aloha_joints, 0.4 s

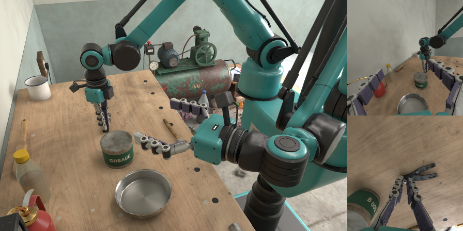R joints 7 45 133 0 90 -150, 617 -246 34, 0 0 -100, -60 -80 0, 10. L joints 23 19 152 86 75 94, 532 120 291, 61 -79 -7, -79 -62 5, 116. Torso joints 197. Camera 649 543 619, -28 -76 -59, -94 35 1
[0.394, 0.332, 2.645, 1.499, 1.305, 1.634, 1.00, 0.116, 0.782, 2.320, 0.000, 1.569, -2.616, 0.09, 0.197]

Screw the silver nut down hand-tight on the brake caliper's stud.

[0.394, 0.332, 2.645, 1.499, 1.305, 1.634, 1.00, 0.118, 0.784, 2.323, 0.002, 1.570, -2.126, 0.07, 0.197]
